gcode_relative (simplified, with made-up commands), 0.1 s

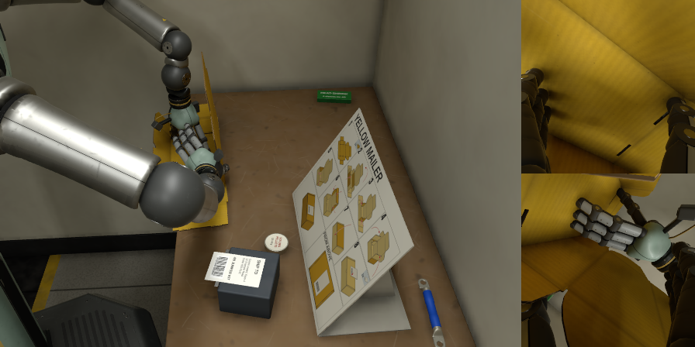R 502 -7 105, 28 92 -28, -60 40 69, 126, tips 0 -76 145, 23 74 146, 0 74 147, -23 74 147. L 497 141 18, 1 -2 -100, -24 97 -2, 126, tips 0 76 145, 23 -74 146, 0 -73 147, -23 -73 147. Base. Camera 209 -1027 942, 31 69 -66, 91 -42 -2

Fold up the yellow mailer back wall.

T1 G91 G1 X-1.8 Y-9.7 Z0.5 A0.3 B0.8 C-0.4 S114.1
T2 G91 G1 X0.0 Y0.0 Z0.0 A0.0 B0.0 C0.0 S116.4
